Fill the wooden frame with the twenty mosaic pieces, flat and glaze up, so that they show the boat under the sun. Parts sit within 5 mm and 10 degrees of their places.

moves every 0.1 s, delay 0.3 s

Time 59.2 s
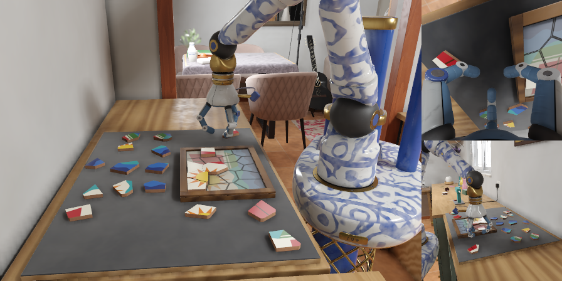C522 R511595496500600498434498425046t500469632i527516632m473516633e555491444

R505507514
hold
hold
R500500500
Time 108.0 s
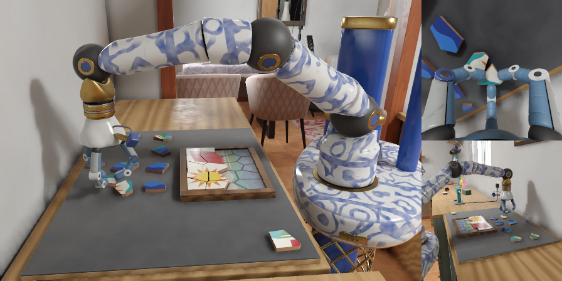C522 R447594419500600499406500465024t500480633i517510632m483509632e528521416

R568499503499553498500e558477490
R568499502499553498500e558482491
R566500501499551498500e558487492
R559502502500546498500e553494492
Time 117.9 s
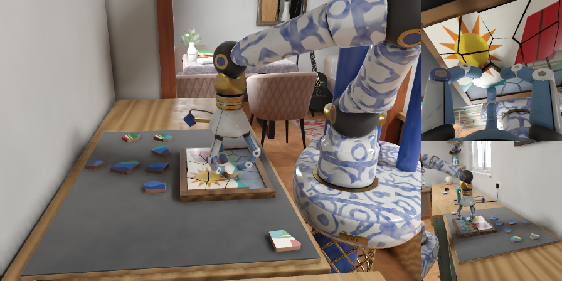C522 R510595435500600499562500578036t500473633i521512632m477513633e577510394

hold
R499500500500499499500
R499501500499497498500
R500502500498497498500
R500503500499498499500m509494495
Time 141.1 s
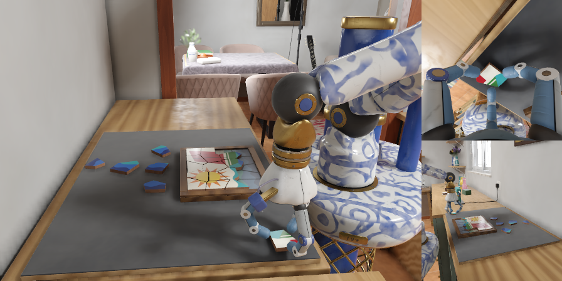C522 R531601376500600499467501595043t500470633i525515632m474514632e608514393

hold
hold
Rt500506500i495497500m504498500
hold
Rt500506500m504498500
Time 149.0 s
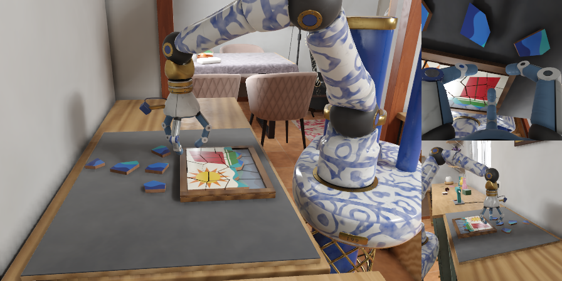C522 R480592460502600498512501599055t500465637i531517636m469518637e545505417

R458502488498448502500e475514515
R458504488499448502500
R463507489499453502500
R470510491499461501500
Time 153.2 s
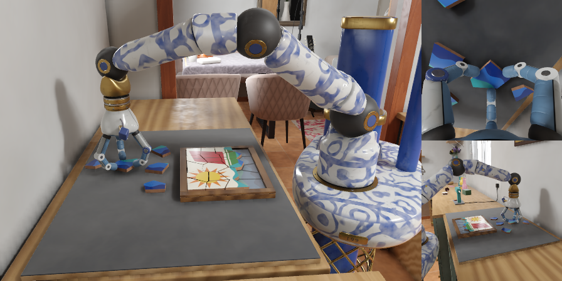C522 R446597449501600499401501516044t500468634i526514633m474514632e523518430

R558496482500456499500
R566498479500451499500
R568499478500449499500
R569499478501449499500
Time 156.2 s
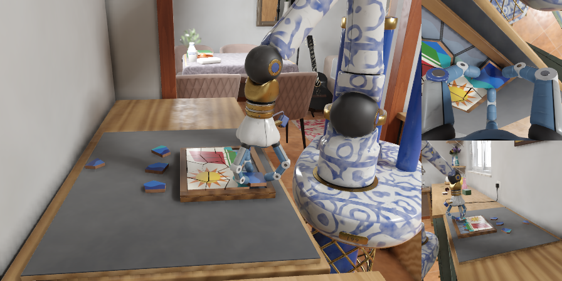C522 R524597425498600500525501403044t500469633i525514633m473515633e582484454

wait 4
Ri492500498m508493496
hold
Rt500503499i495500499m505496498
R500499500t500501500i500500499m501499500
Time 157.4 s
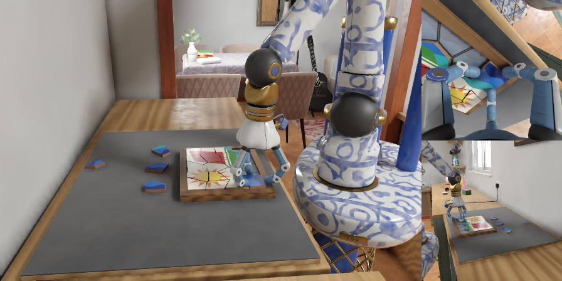C522 R524597425498600500525501403044t500469633i525514633m473515634e582484454

R496492503500503500500
R488491510500510500500m499501501
R477492521499519500500i501501501
R462495533499531500500t500499500
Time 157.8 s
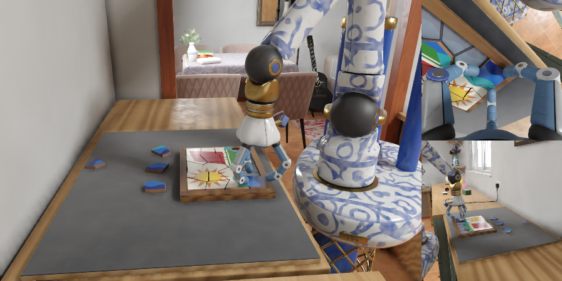C522 R524596425498600500525501403049t500467635i527515633m471516634e583484456

R451499542500540500500t500499501
R445500547500545500500
R444500549500547500500
R443501551500548500500
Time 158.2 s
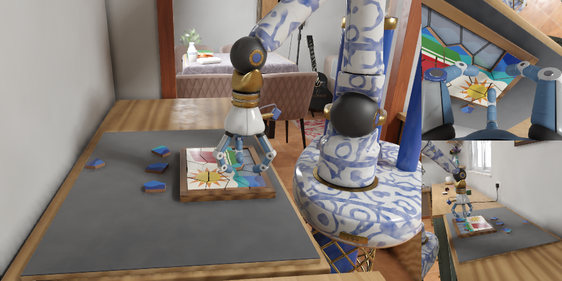C522 R512592435498600499490499401052t500467635i530517635m470517635e576485451

R442502550500548500500
R444503549500547500500
R449505545500543500500
R458507537500535501500
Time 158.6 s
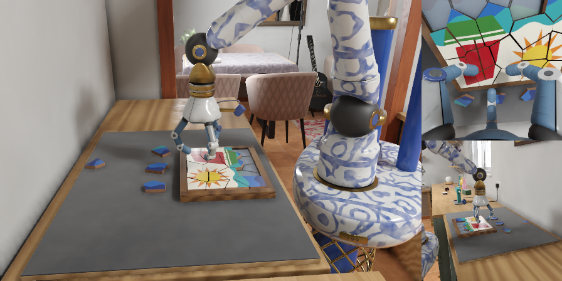C522 R488592456500600499429500430053t500466635i530517635m470517635e554492440

R469508526500526501500
R482506515500515501500
R491504507500507501500
R497502502
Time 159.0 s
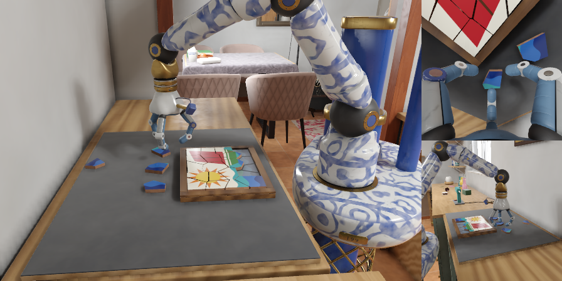C522 R470594472501600499403501475053t500466635i530517635m470517635e537501439

hold
hold
hold
hold
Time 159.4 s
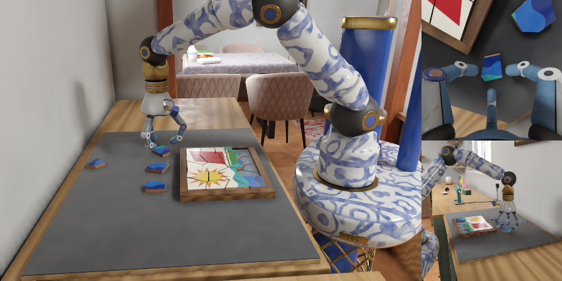C522 R465596476501600499401501490053t500466635i530517635m470517635e532506440

Rt500502497i498498497m502499497
R500502500t500503499i496498499m503498499
R500504500t500501499i499499499m501499499
R500505500i498499500m501499500
R500505500t500502499i496498498m504498498
R500505500t500505499i493496497m507496497
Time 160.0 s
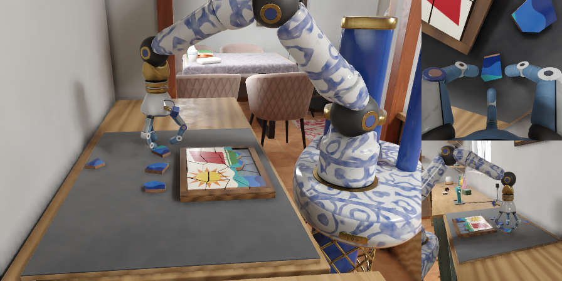C522 R465597476500600499401500489048t500468634i528516634m472516634e532506440

R500505500t500500499i501500499m500500499
R500505499i503502500m497502500
R500505499
R500505500
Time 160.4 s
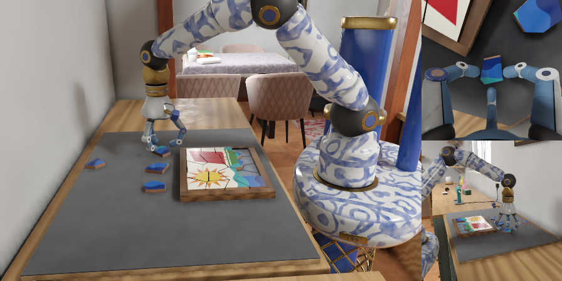C522 R465599476501600499401500489042t500470633i525514632m475514632e531506440

R501504501500501500500
hold
R500500500
hold
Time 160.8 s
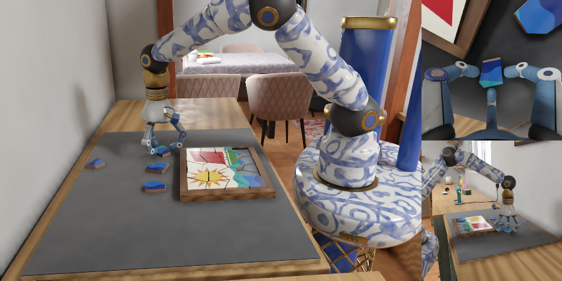C522 R465601476500600499401500489047t500468633i527516632m473516632e530507440

hold
Rt500504500i496498500m504498500
hold
Rt500504500i496498500m504498500
Rt500504499i496497500m504498500
Rt500506500i496497501m504498501
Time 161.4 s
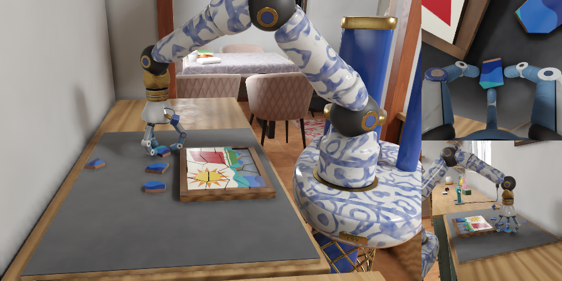C522 R465601476500600499400500490045t500470633i526515632m474515632e530507440

Rt500501500i501500500m504497500
Rt500502499i498498499m502498499
Rt500504497i494496496m505496496
Rt500505497i493496496m505496496
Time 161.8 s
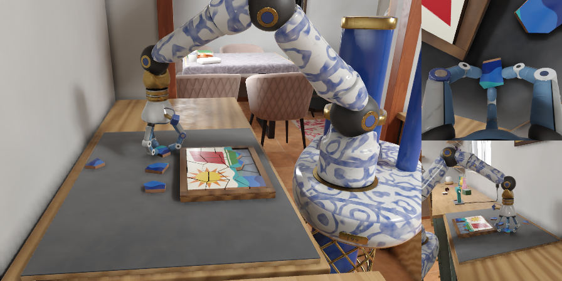C522 R465601476500600499400500490038t500473634i523514633m477514633e530507440

Ri494497497m504497497
R500498500
R500494500t500504498i495496497
R501488499500499500500m505498497
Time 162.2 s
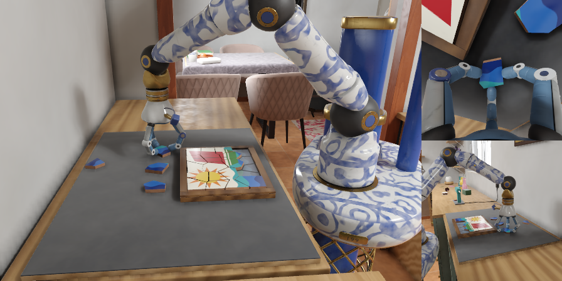C522 R465601476501600499400500490038t500473633i523514633m477513633e530507440

R504483497500498500500
R511482491500496500500
R525487482500490500500
R539493472500484500500e539475492
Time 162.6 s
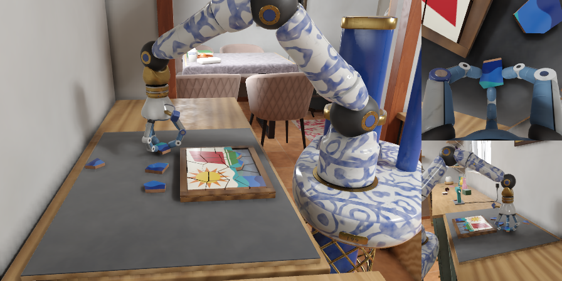C522 R466597476500600499401500489038t500473633i523514633m477514632e532505440

R550496464500480500500t500505498i494495497m505497498
R557498459500477499500t500506497i493495496m506496497
R560499457500475499500i493494496m506496497
R559500457500475499500
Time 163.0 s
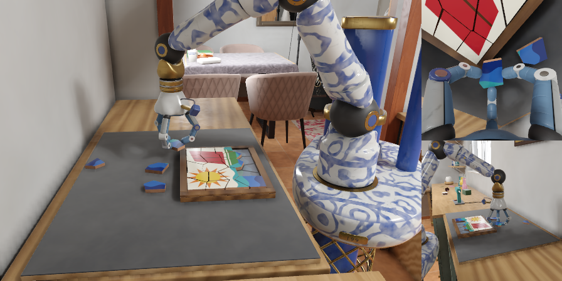C522 R481593465500600499405499468038t500473633i523514633m478514632e549495438

R559501457500476499500
R555502461500478498500
R545503468500482498500
R533503476500487498500
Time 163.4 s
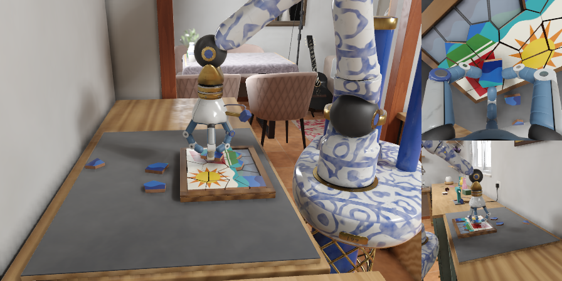C522 R506594447500600499422499437037t500472633i523515633m478513632e573485448

R519502486499492499500
R509502493499496499500
Ri494493496
R501500499
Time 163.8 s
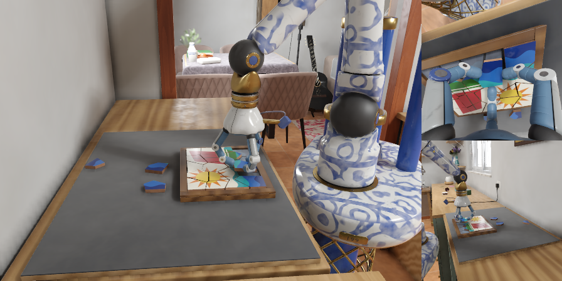C522 R520595437500600500437500423037t500472633i523515633m478513632e582484457

hold
hold
hold
R500500500500499500500
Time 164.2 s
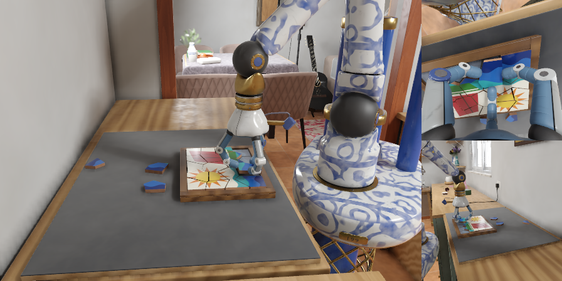C522 R521595436501600499438500422037t500472633i523514633m478513632e582484457

R499501500501496500500
R499501500501495500500
R499502500501496501500i494492496m505497498
R500503500
R500505500500499500500
R500504500
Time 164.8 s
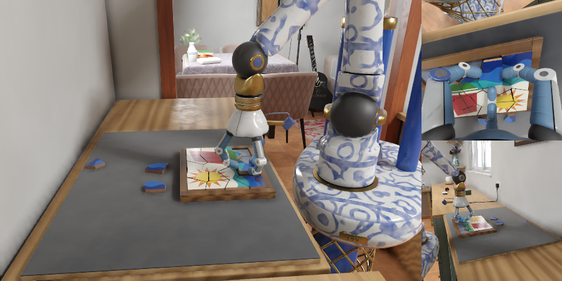C522 R521596436501600500441501419037t500472633i523514633m478513632e581484457

R500502500
hold
hold
Rt500506497i495494496m503497498
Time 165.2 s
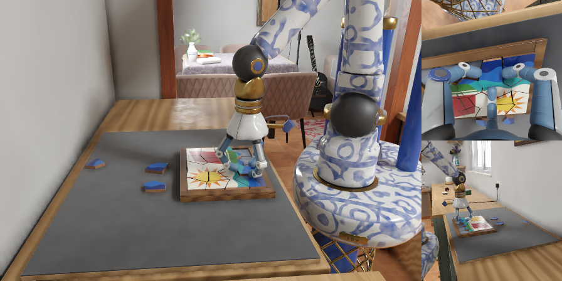C522 R521597436501600501443501418037t500472633i523514633m479513632e581484455

Rt500503499i498497499m501499500
Rt500499500i501500500m499500500
Ri501501500m499501500
Rt500498500i502501500m498501500
Rt500498500i502501500m497502500
Ri502501500m497501500
hold
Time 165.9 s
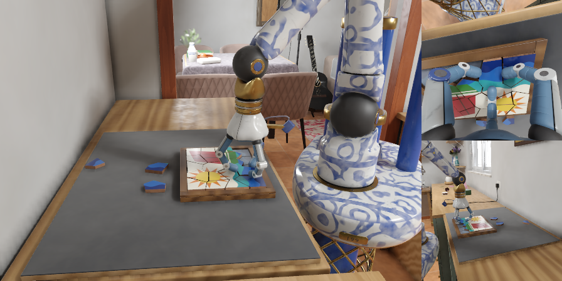C522 R521597436501600500443501418039t500471633i524514633m478514632e581484456

Rt500500499m498500500
R500499500
R500498500
R500495500
R499492500
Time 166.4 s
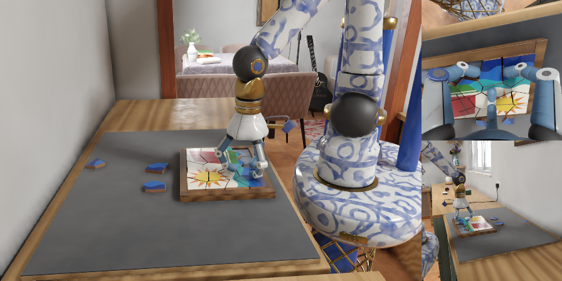C522 R521597436501600500443501418044t500470633i526515633m475515632e581484456

R492491502500502500500
R482491504500503500500
R465493507500506500500
R451497510500508501500
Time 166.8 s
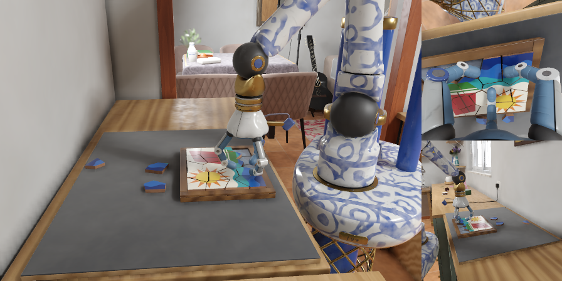C522 R520595436501600500442501418044t500470632i526515633m474515632e581484457

R442500512501510501500
R439501514500511501500
R437501514500511502500
R437501514500511502500
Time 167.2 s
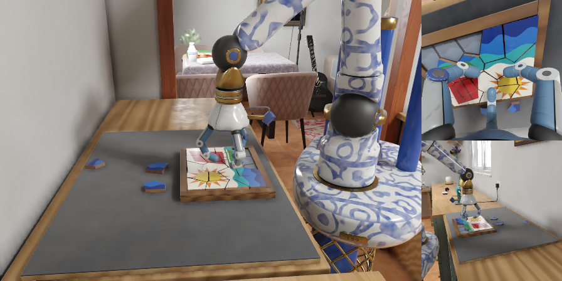C522 R504593439501600500435500424044t500470632i526515633m474515632e569487443

R437501513500511502500
R437501513499511502500
R437501513499511502500
R436501514499511503500
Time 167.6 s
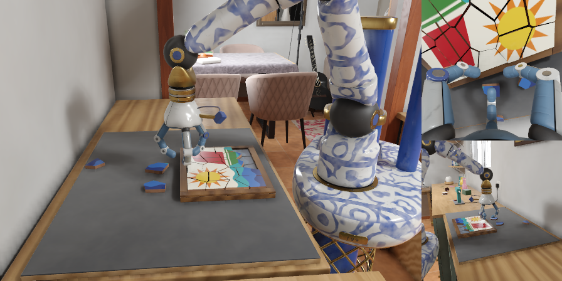C522 R478593445500600500423500436044t500470632i526515633m474515632e547497432

R438503513499511503500
R440505513499511502500
R448508511499509502500
R458511509499507502500
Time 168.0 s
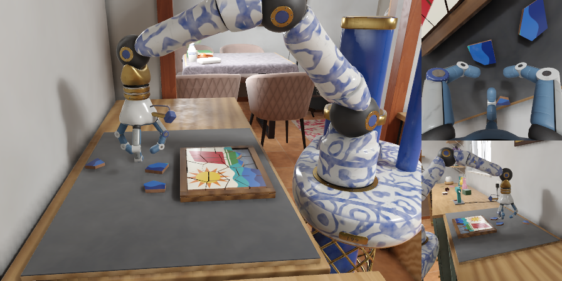C522 R451593451499600500414499449044t500470632i526515633m474515632e526514433

R474509505499505502500
R486508503
R494504501500501502500
hold
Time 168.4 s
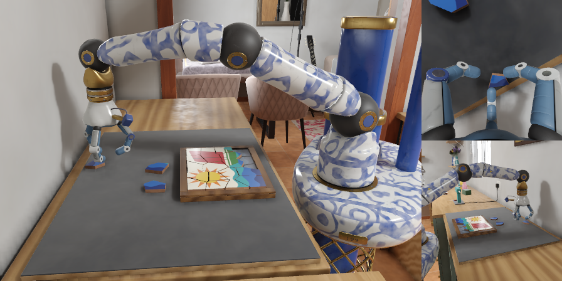C522 R431596455498600500409498460044t500470632i526515633m474515632e511532442

hold
hold
hold
R499500500t500502500i499499500m501500500
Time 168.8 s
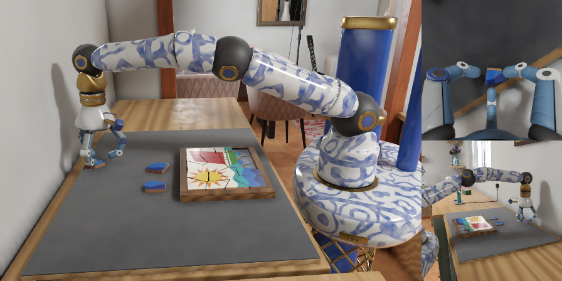C522 R428598455497600499408497461044t500470632i526515633m474515632e510533443

R498502500t500504499i496497498m504498498
R496503500t500501500i499499500m501500500
R495503500
R496503500500501500500
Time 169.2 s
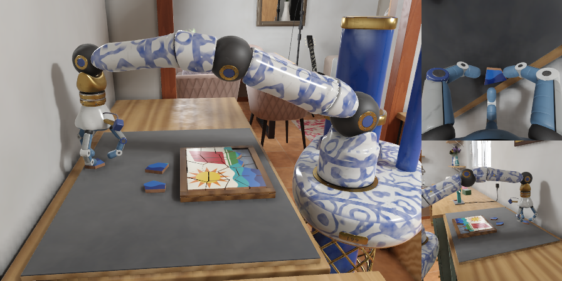C522 R428598455497600499408497461043t500471632i526515633m474515632e510533443

R498504500
R499504500
R500503500
R500503500
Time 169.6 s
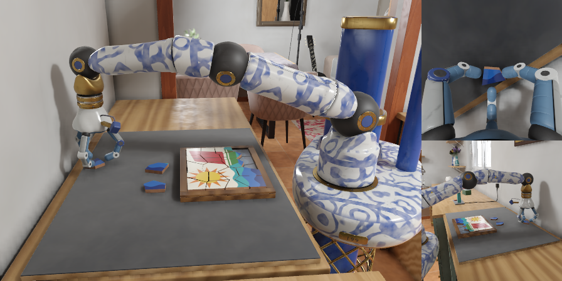C522 R426600455497600500408497462041t500471632i525514633m475514632e509537444

hold
hold
hold
Rt500504500i496498500m503498500
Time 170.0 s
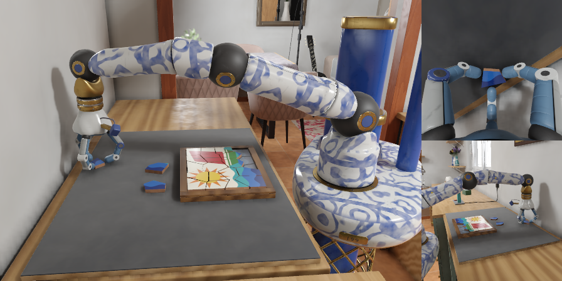C522 R426601455497600499408497462041t500471632i525514633m475515632e509537444

Rt500505500m504498500
Ri496498500m504498500
Rt500503500i496498500m504498500
Rt500498500i496497500m504497500
Ri500500499
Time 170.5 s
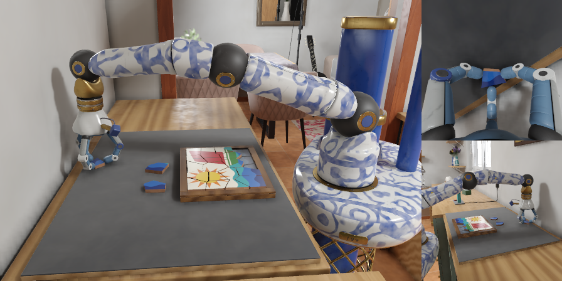C522 R426601455497600499408497462034t500476632i522512633m478513632e509537444

Rt500500499i498499498m502499499
Rt500504499i495498497m504498497
Rt500504498i494497497m504498497
hold
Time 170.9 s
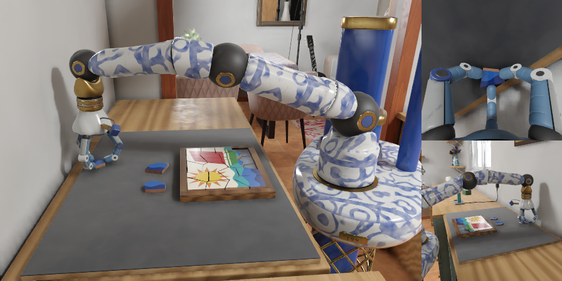C522 R426601455497600499408497462032t500474632i520512632m481511633e509537444

R500498500t500504498i495496497m505497497
R500493500
R501488500
R504484500500503500500
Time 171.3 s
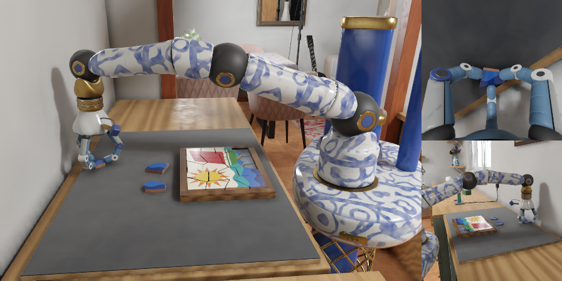C522 R426601455497600499408497462031t500475632i519512632m480511632e509537444

R512484499500510500500
R526488497500521500500e521466475
R541493495500531500500t500505498i494495497m506497497
R553496494500541500500
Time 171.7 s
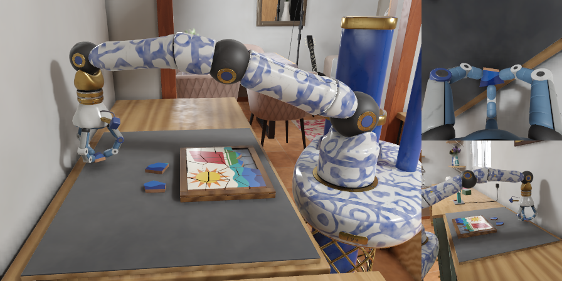C522 R428595455497600500405497468030t500475632i519512632m481511632e511533443

R560498494500547499500
R562498494500549498500t500505497m505498497
R562499494501549498500e543474473
R562499494501549498500e544478474
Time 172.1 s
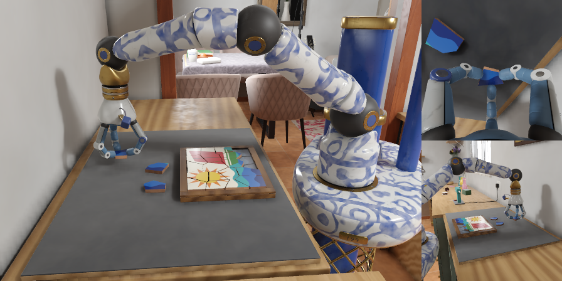C522 R449593453496600500403496523030t500475633i519512632m481510632e527514429

R562499493501549499500e544481478
R561499494501549499500e545484481
R562499494501550498500e546488481
R562499494500550498500e545493480
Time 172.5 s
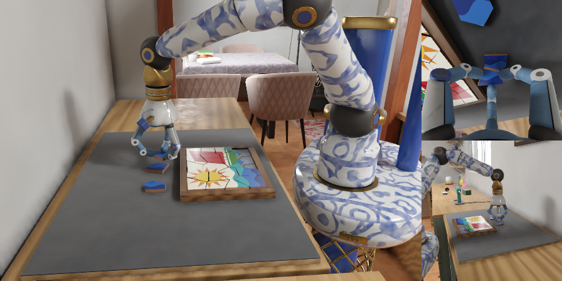C522 R475593450498600502442497581030t500475632i519512632m482511632e547503419

R562499494500549499500i495494496e545498476
R560500494501548499500e544506471
R555502494501545498500
R545503495501537498500
